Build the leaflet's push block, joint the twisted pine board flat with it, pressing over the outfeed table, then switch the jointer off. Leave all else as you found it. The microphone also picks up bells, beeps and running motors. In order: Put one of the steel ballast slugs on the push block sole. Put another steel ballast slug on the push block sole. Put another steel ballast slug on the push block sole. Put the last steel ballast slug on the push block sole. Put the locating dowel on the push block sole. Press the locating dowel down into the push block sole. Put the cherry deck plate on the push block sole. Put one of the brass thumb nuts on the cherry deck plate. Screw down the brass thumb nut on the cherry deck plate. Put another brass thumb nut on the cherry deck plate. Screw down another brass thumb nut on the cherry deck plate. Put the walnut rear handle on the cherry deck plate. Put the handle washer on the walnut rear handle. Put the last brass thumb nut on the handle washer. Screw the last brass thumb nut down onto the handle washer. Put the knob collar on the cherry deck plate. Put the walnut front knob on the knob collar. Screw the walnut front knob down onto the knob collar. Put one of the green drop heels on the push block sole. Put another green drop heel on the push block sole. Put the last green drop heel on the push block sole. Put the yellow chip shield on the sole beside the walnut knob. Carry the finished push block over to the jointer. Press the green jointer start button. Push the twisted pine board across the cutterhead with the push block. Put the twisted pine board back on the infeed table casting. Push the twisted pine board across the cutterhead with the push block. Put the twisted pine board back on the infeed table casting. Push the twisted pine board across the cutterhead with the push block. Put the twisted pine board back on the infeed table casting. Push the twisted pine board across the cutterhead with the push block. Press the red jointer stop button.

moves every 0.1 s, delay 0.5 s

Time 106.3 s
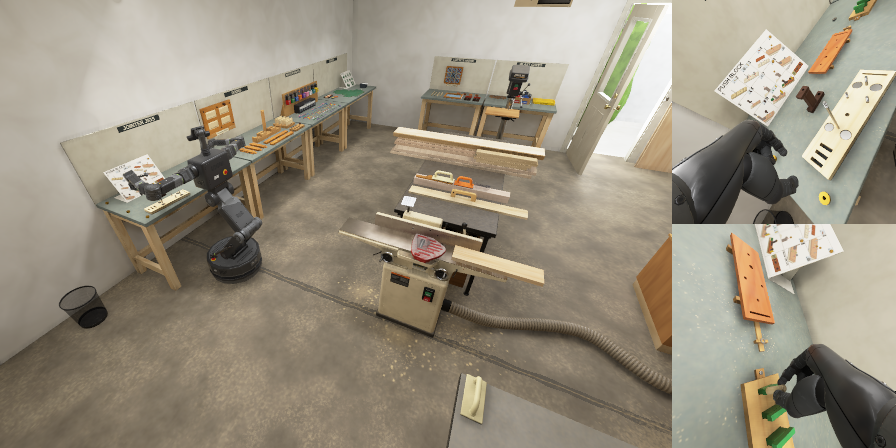C536 R162831980492597524405500470000t515537624i517558625m507545563r490543556l478542551e263776965 L110803774500600500557500418019t515477624i515429625m506457574r490460566l478460559e181762706

R489500445500491500500
R488500446500492500500
R488499445499492500500
R489500446499491500500
R489500445500491500500
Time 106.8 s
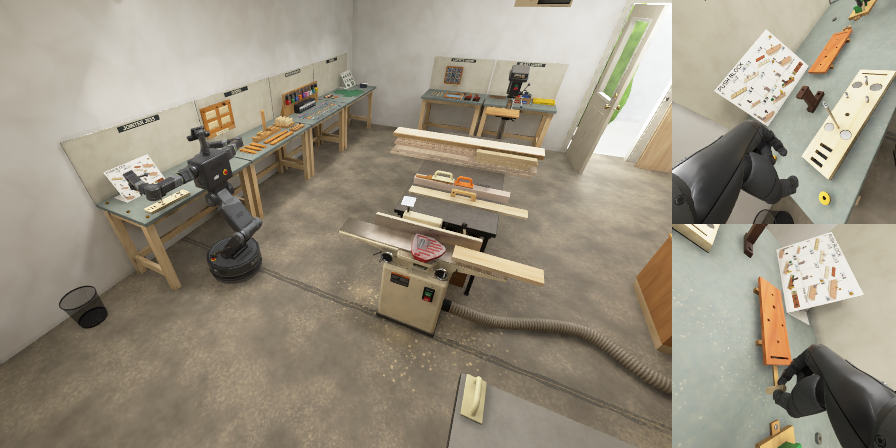C536 R155831952489597523410500455000t516537624i517558625m507545563r490543556l478542551e258776965 L110803774500600500557500418019t515477624i515429625m506457574r490460566l478460559e181762706

R489500446500491500500
R489499445500491500500e462504489
R489499446500491500500e460502486
R488499446500491500500e458501483
R489500446500492500500
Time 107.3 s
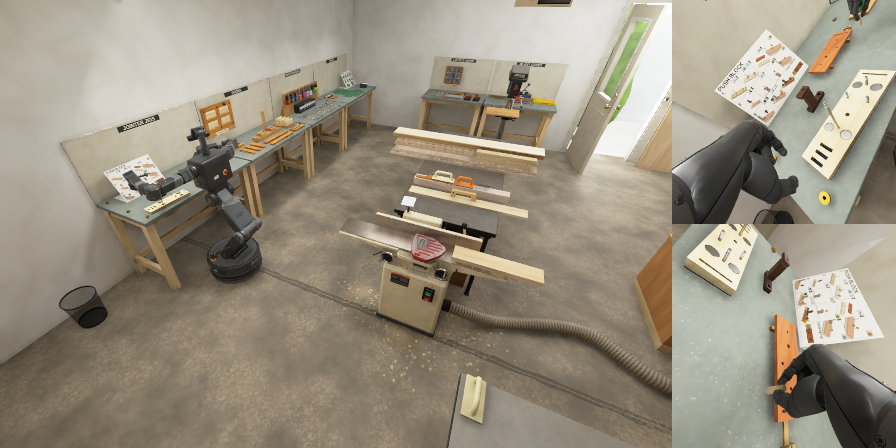C536 R149831924485597520418500443000t516537624i517558625m507545563r490543556l478542551e244778964 L109803774500600500557500418019t515477624i515429625m506457574r490460566l478460559e181763706

R489500446499492500500
R489500446499491500500t504516494
R489499445500491500500
R489499444500491501500
R489499445500491501500
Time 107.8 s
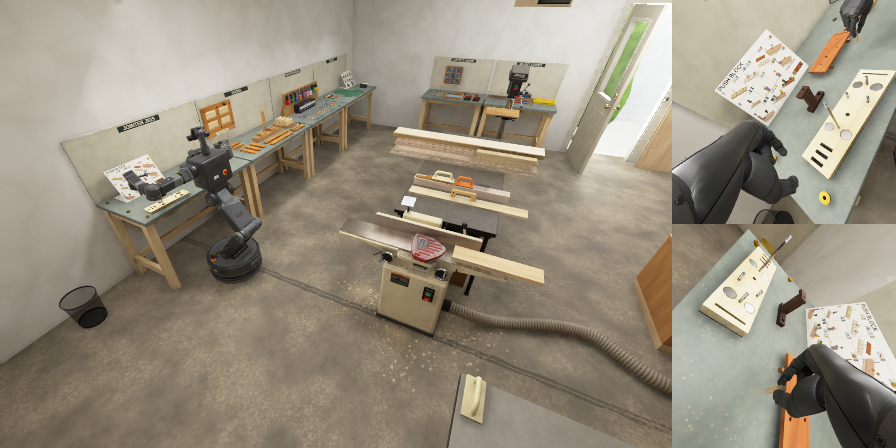C536 R143831896483597518428500430000t516537624i517558625m507545563r490543556l478542551e224780958 L109803774500600500557500418019t515477624i515429625m506457574r490460566l478460559e182762706

R489499447499491500500e465500464
R489499446499491500500e467498462
R489499446500492501500
R490499446500492501500
R490500448500491500500
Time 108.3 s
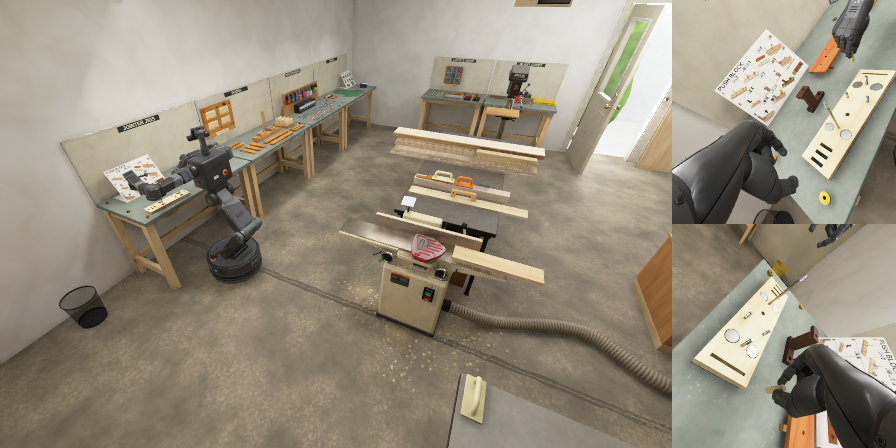C536 R136831868480597516439501420000t517537624i517558625m507545563r490543556l478542551e203783945 L109803774500600500557500418019t515477624i515429625m506457574r490460566l478460559e181762706

R490502451499491500500
R492507461499493501500
R496513477499496501500
R499512491500498501500t501516494
R500506499
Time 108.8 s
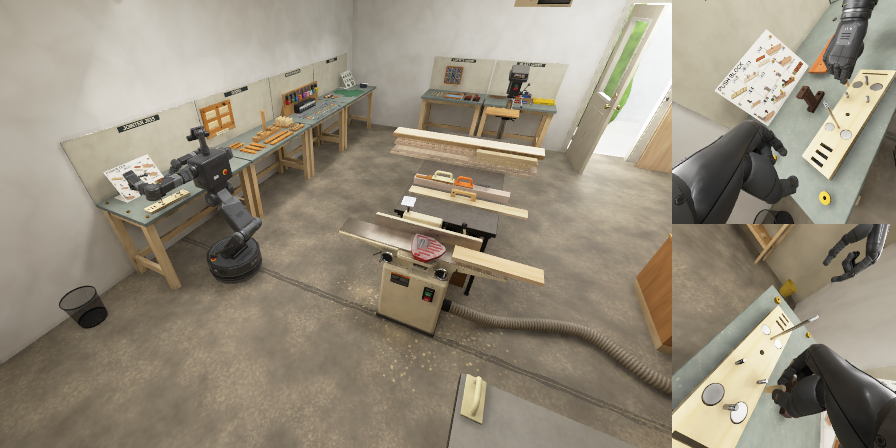C536 R130831840478597513452501412000t518537624i517558625m507545563r490543556l478542551e187783925 L109803774500600500557500418019t515477624i515429625m506457574r490460566l478460559e181762706

hold
hold
hold
hold
hold
